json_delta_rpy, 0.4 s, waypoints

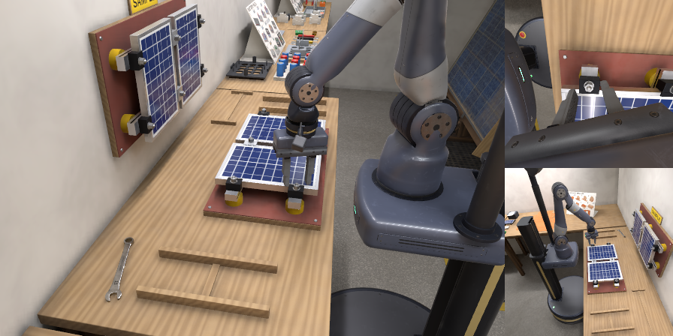R 316 88 102, 0 0 -100, 94 35 0, 40. Base. Camera 258 873 604, 17 -84 -52, -98 -21 1

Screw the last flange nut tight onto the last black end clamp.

{"arm": {"position": {"x": -0.1, "y": -134.6, "z": 53.2}, "rotation": {"roll": 0.0, "pitch": -0.1, "yaw": -23.0}}, "base": {"forward": -0.1, "left": 0.0, "turn_left": 0.0}}
